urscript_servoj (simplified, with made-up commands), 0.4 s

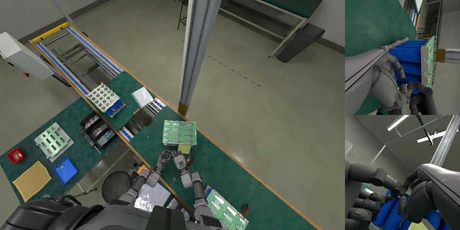R joints -15 -6 51 138 -63 -158, 274 24 923, 67 51 -54, 47 28 84, 0, tips 15 39 108, 21 50 110, 5 45 64, -12 42 58, -28 39 52. L joints -19 -4 47 153 -48 -38, 261 31 916, 67 -72 21, -63 -39 67, 4, tips 16 -32 109, 22 -60 110, 5 -44 74, -11 -40 66, -27 -38 59. Torso joints 742. Base. Camera 215 11 1829, 36 7 -93, 20 -98 0
right: servoj([-0.2659, -0.1016, 0.8948, 2.4006, -1.0986, -2.7581])
right: rq_move(255)
right: set_thumb([0.015, 0.039, 0.108])
right: set_index([0.021, 0.050, 0.110])
right: set_middle([0.005, 0.045, 0.064])
right: set_ring([-0.012, 0.042, 0.058])
right: set_little([-0.028, 0.039, 0.052])
left: servoj([-0.3240, -0.0778, 0.8273, 2.6718, -0.8430, -0.6698])
left: rq_move(243)
left: set_thumb([0.016, -0.032, 0.109])
left: set_index([0.022, -0.060, 0.110])
left: set_middle([0.005, -0.044, 0.074])
left: set_ring([-0.011, -0.040, 0.066])
left: set_little([-0.027, -0.038, 0.059])
set_torso([0.742])
set_base([0.000, 0.000, 0.0000])

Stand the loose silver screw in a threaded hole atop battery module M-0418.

right: set_thumb([0.016, 0.043, 0.106])
right: set_index([0.021, 0.046, 0.107])
right: set_ring([-0.011, 0.041, 0.058])
right: set_little([-0.027, 0.039, 0.053])
left: servoj([-0.3181, -0.0917, 0.8415, 2.6615, -0.8206, -0.6704])
left: rq_move(244)
left: set_middle([0.005, -0.044, 0.075])
left: set_ring([-0.011, -0.040, 0.067])
left: set_little([-0.027, -0.037, 0.059])
